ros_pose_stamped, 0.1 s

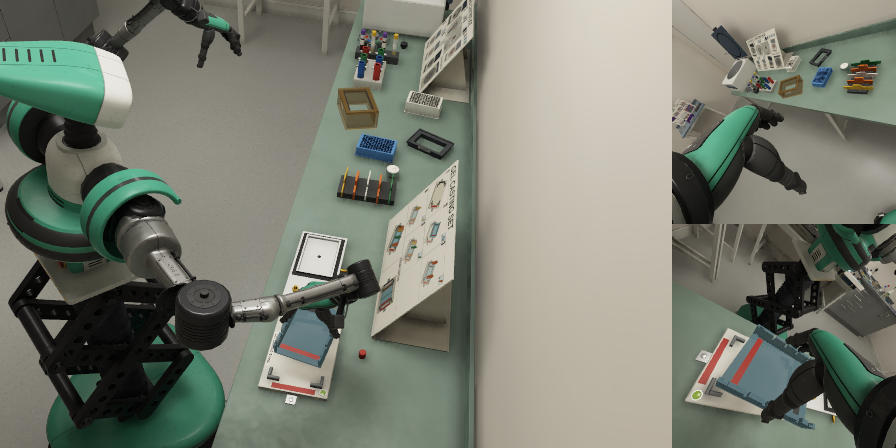R 274 -511 922, 0 0 -100, -49 87 0, 96, tips 14 -17 121, 21 109 123, 4 108 125, -13 108 122, -28 103 103. L 498 166 1205, 0 0 -100, -100 0 0, 96, tips 15 12 123, 21 -106 124, 4 -106 125, -13 -107 122, -28 -104 102. Base. Camera -253 -1114 2031, 50 51 -70, 76 -65 6
right_pose: {position: {x: 0.2737, y: -0.5109, z: 0.9219}, orientation: {x: -0.255, y: 0.967, z: 0.002, w: 0.000}}
right_gripper: {position: 0.0960}
right_thumb: {thumb_x: 0.0140, thumb_y: -0.0166, thumb_z: 0.1213}
right_index: {index_x: 0.0208, index_y: 0.1089, index_z: 0.1230}
right_middle: {middle_x: 0.0039, middle_y: 0.1079, middle_z: 0.1246}
right_ring: {ring_x: -0.0126, ring_y: 0.1078, ring_z: 0.1217}
right_little: {little_x: -0.0280, little_y: 0.1025, little_z: 0.1033}
left_pose: {position: {x: 0.4978, y: 0.1664, z: 1.2052}, orientation: {x: 0.707, y: -0.707, z: 0.000, w: 0.001}}
left_gripper: {position: 0.0960}
left_thumb: {thumb_x: 0.0151, thumb_y: 0.0120, thumb_z: 0.1231}
left_index: {index_x: 0.0211, index_y: -0.1057, index_z: 0.1242}
left_middle: {middle_x: 0.0040, middle_y: -0.1062, middle_z: 0.1253}
left_ring: {ring_x: -0.0125, ring_y: -0.1069, ring_z: 0.1215}
left_little: {little_x: -0.0281, little_y: -0.1044, little_z: 0.1022}
base: {forward: 0.0000, left: 0.0000, turn_left: 0.000}

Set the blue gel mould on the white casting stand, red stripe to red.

right_pose: {position: {x: 0.2650, y: -0.5084, z: 0.9138}, orientation: {x: -0.322, y: 0.947, z: 0.000, w: -0.002}}
right_gripper: {position: 0.0954}
right_thumb: {thumb_x: 0.0128, thumb_y: -0.0017, thumb_z: 0.1253}
right_index: {index_x: 0.0201, index_y: 0.1026, index_z: 0.1250}
right_middle: {middle_x: 0.0043, middle_y: 0.1025, middle_z: 0.1254}
right_ring: {ring_x: -0.0126, ring_y: 0.1052, ring_z: 0.1224}
right_little: {little_x: -0.0280, little_y: 0.1025, little_z: 0.1034}
left_pose: {position: {x: 0.4978, y: 0.1665, z: 1.2052}, orientation: {x: 0.707, y: -0.707, z: 0.000, w: 0.001}}
base: {forward: 0.0002, left: -0.0001, turn_left: 0.000}
